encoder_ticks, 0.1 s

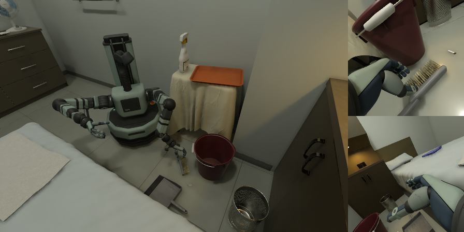R joints 140 63 58 113 9 -2 15, 540 -125 560, 17 97 -17, 98 -16 7, 81, tips 13 -10 103, 18 89 104, 3 90 105, -11 90 102. L joints 108 16 27 101 64 21 77, 511 312 103, 30 0 -95, -20 -98 -6, 36, tips 13 -15 104, 17 -64 105, 3 -64 105, -10 -66 102. Torso joints 9. Camera 1292 123 1191, -75 15 -64, 23 97 -5
3636,2763,2704,3332,2156,2023,2218,81,13,-10,103,18,89,104,3,90,105,-11,90,102,3280,2232,2355,3202,2774,2292,2922,36,13,-15,104,17,-64,105,3,-64,105,-10,-66,102,9

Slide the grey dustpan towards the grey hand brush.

3636,2763,2704,3332,2156,2023,2218,81,13,-10,103,18,89,104,3,90,105,-11,90,102,3304,2232,2339,3216,2726,2308,2802,39,13,-14,104,17,-65,105,3,-65,105,-10,-66,102,9
